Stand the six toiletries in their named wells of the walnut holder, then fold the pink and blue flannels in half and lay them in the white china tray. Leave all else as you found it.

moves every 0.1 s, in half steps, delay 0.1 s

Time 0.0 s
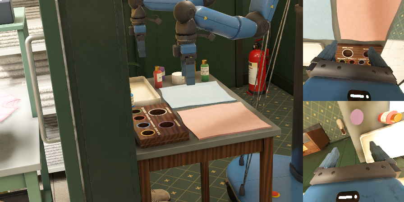C521 R482635753500600500507500400094e559581776 L523630630500600500507500400094e590594667

hold
B500504500
B499514501
B498527503
B497537504
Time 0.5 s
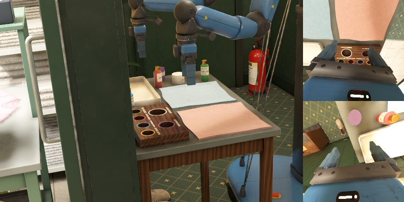C521 R483636750500600499507499400094e559581773 L524629627500600499507499400094e591594665

B497542504
B497543504
B498538504
B498528503
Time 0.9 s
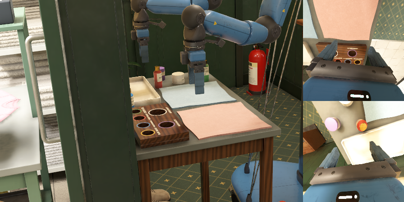C521 R486635725500600501509501400094e562581750 L529630603500600501509501400094e595594642

B499516501
hold
R500500509
hold
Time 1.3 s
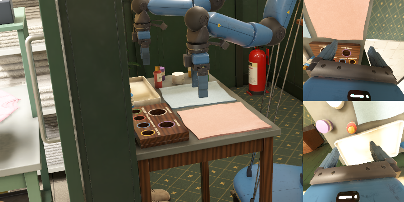C521 R486635722500600500509500400094e563581746 L530630600500600500509500400094e596594638

hold
hold
R509498520501494502462 L502502525501504502460
R518498551502488504500 L503502560502510505500
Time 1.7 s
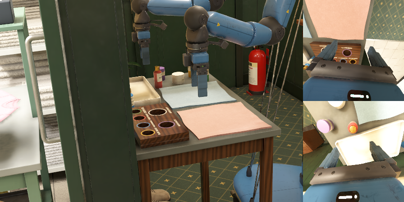C521 R486635723500600500510500400094e562581747 L529630601500600500509500400094e596594638

R525498581502482504500 L504502592501514508500
R528498597501478506500 L505502609501516508500
R532498602501476508500 L505502616501516508500
R532498597503476507500 L504504614504518509500
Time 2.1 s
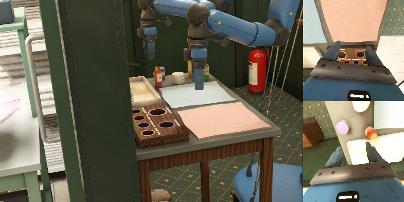C521 R492635741495600500524501403064e571588754 L530631621494600501498501400070e603598646

R530498594504476505500 L503506610504518509500
R530498594504476505500 L502506608504516509500
R532498597503476507500 L503504610504518509500
R531498600503476507500 L503504615504518509500
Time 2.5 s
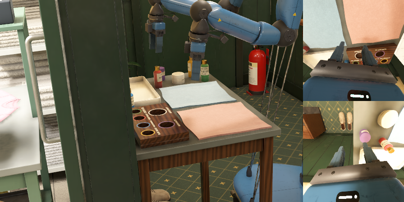C521 R499634762490600501542505409056e581594762 L531632646488599504484502401054e612600654

R530498598502476505500 L503504617504518509500
R529498596502476505500 L505504616504518509500
R532498597503476507500 L504504614504518509500
R532498597505476507500 L502504613505518511500
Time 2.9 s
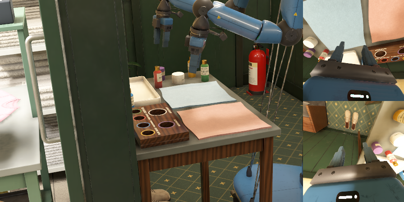C521 R506634784485599500558509419056e590597769 L532633672482598508471502404054e617601658

R531498596504476505500 L502504613505516511500
R530496592502476505500 L503506615504516509500
R524498575502480505500 L503504615504518509500
R517500554502486504500 L503504615504518509500
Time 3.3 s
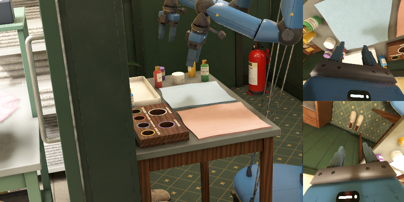C521 R513634804480598499571513431056e595598774 L533634697476596513459502409054e618601660

R508500527 L502504613503516507500
R501498508 L504504612503514507500
L504506612502510505500
L504506612502508504500
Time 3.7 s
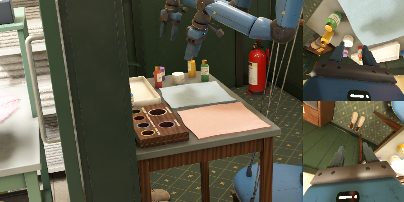C521 R514634810479598498574515434056e595598776 L534635722472594517448500414054e614600666

L503506615
L503508610
L505506590
L502504565
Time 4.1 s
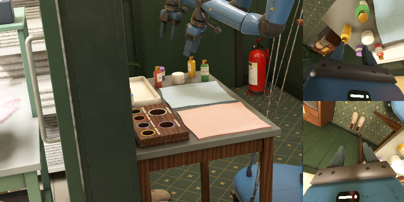C521 R514633810479598498574515434056e595598776 L535637746472594518446500416054e607597677

L500500535
hold
L500500500
hold
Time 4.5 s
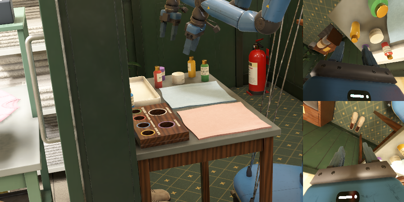C521 R514634810479598498574515434056e595598776 L536637752471594518446500416054e605595682

hold
hold
hold
hold
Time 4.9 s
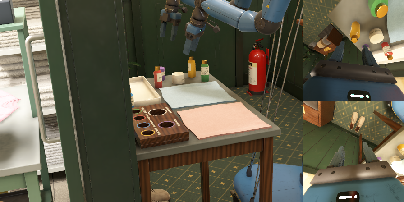C521 R514634810479598498574515434056e595598776 L535637752472594519446500416054e605595682

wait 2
R501500502 L500520500
L500542500
L500560500499498503500
L500570500
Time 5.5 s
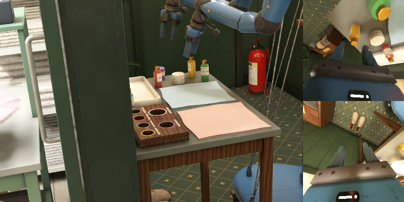C521 R514634810479598498574515434056e595598776 L535642752472594519446500416054e605595682

L502562499500500500500
L502542499500502500460
L500524500500500500460
L500510500500500500460
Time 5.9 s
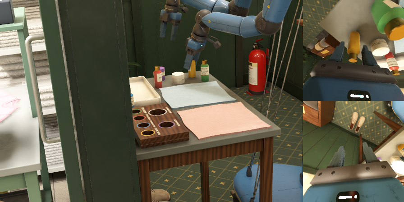C521 R514634810479598498574515434056e595598776 L535655752471594518446499416054e606596682

L500502500
hold
L500500500500500500460
hold
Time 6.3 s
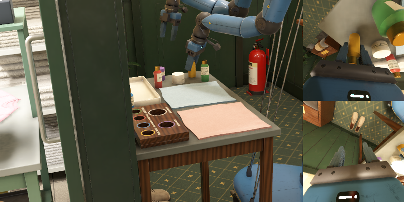C521 R514634810479598498574515434056e595598776 L535657752471594518446500416034e606596682

hold
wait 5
L499472498
L498446490500498500500
L491436465500494500500
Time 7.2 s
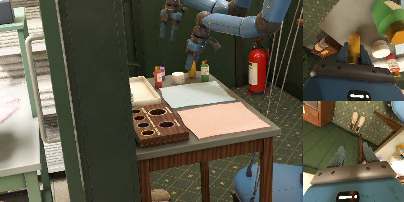C521 R514634810479598498574514434056e595598776 L535654752471594518446499416033e606596682

L481438436500490500500
L473462414500488500500
L467486401500486500500
L466498395500484500500
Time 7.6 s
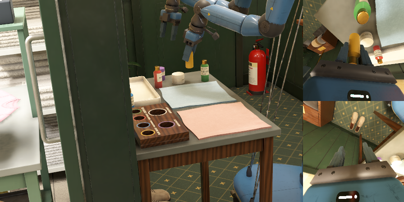C521 R514634810479598498574514434056e595598776 L531642740470594517452500412033e607598676

L466500395500484500500
L467500396498484501500
L468500398498484501500
L467500396498484501500
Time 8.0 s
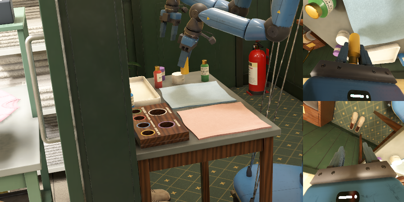C521 R514634810479598498574515434056e595598776 L523642714468594513464500407033e611600666

L467500396500484500500
L467500396500486500500
L469500396498486501500
L467500396498484501500
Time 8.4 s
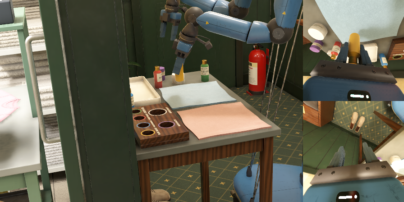C521 R514634810479598498574515434056e595598776 L517642694467594510473501404033e611600663

L468500398498484501500
L468498398500484500500
L467498396500484500500
L467498396498484501500
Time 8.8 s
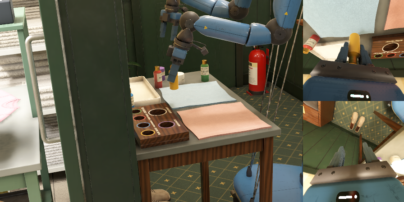C521 R514634810479598498574515434056e595598776 L509642671466594506485501401033e608600659

L467500396497484499500
L467498396498486501500
L468498398500486500500
L468498398500484500500
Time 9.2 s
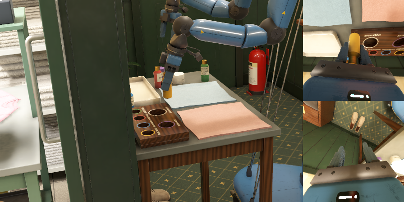C521 R514634810479598498574515434056e595598776 L502642648465594501496500400033e601598654

L467498396498484501500
L470500397498484501500
L468498398498484501500
L468498398500486500500
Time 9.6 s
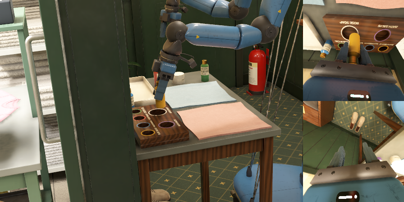C521 R514634810479598498574515434056e595598776 L495642625466594497508500400033e592594647

L468498398500486500500
L470502397498486501500
L470506402498490501500
L476508421500494500500
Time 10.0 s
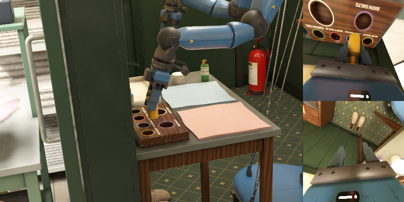C521 R514634810479598498574515434056e595598776 L488643602466594494519500402033e581586637

L485508446
L492504473
L497500493
hold
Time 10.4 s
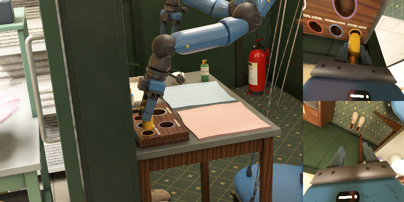C521 R514634810479598498574515434056e595598776 L483645589466594493522500402033e574579629

hold
hold
hold
hold
hold
